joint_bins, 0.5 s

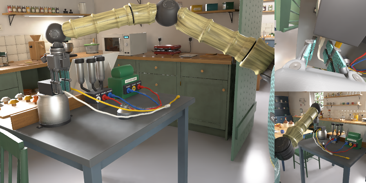R joints 123 19 31 54 -37 -78 48, 977 -291 188, 0 0 -100, -58 -81 -1, 32. Torso joints 534. Camera 626 769 433, 2 -97 -25, -100 -1 -4

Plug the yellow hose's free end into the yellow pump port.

132 129 127 131 128 127 129 73 128
